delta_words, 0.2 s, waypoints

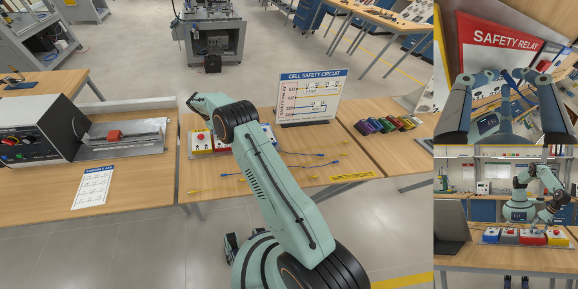R 43 646 546, 56 83 -5, 82 -56 -9, 26, tips 0 -20 146, 19 11 147, -19 11 147. Base. Camera 715, 0 81 58, 100 0 0

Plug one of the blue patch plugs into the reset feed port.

R right 2 up 1 tipaway 1 tipleft 9 open 8t500489504i500500500m500500500 B500500500
